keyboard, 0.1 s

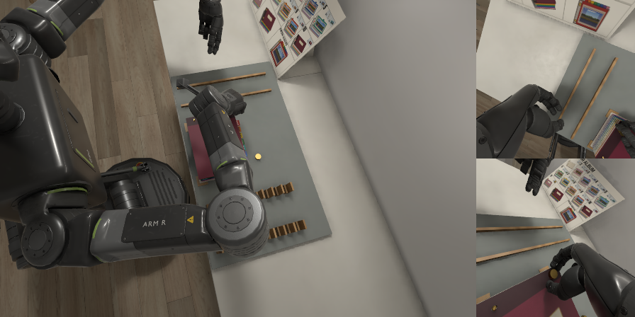R 27 712 399, 0 100 -1, 60 1 80, 27, tips 15 26 124, 24 68 125, 7 68 125, -10 40 66, -21 40 59. L -26 645 592, -15 67 -72, -16 -74 -65, 15, tips 15 -32 125, 24 -62 126, 6 -62 126, -10 -41 66, -21 -40 59. Base. Camera 1592, 9 94 32, 100 -9 0

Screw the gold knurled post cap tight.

R> q2 L> x1
